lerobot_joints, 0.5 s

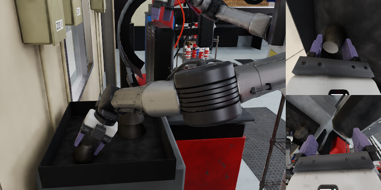R joints 103 48 -74 94 -83 106 71, 542 -272 388, 15 7 -99, -36 -93 -12, 94. L joints 85 45 -107 88 -127 58 -12, 651 325 53, 51 17 -84, -80 -27 -54, 54. Torso joints 572. Base. Camera 336 876 467, 23 -90 -38, -97 -25 0
{"right_j1.pos": 103.0, "right_j2.pos": 47.7, "right_j3.pos": -74.4, "right_j4.pos": 94.4, "right_j5.pos": -82.7, "right_j6.pos": 105.8, "right_j7.pos": 70.6, "right_grip.pos": 100, "left_j1.pos": 85.1, "left_j2.pos": 45.5, "left_j3.pos": -107.4, "left_j4.pos": 88.0, "left_j5.pos": -127.0, "left_j6.pos": 57.8, "left_j7.pos": -12.0, "left_grip.pos": 57, "t1.pos": 571.8, "forward.pos": 0.0, "left.pos": 0.0, "turn_left.pos": 0.0}

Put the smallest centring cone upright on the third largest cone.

{"right_j1.pos": 102.7, "right_j2.pos": 47.9, "right_j3.pos": -74.5, "right_j4.pos": 94.7, "right_j5.pos": -82.9, "right_j6.pos": 105.5, "right_j7.pos": 70.6, "right_grip.pos": 100, "left_j1.pos": 79.9, "left_j2.pos": 42.5, "left_j3.pos": -107.3, "left_j4.pos": 86.7, "left_j5.pos": -158.0, "left_j6.pos": 57.0, "left_j7.pos": 7.5, "left_grip.pos": 47, "t1.pos": 575.6, "forward.pos": 0.0, "left.pos": 0.0, "turn_left.pos": 0.0}
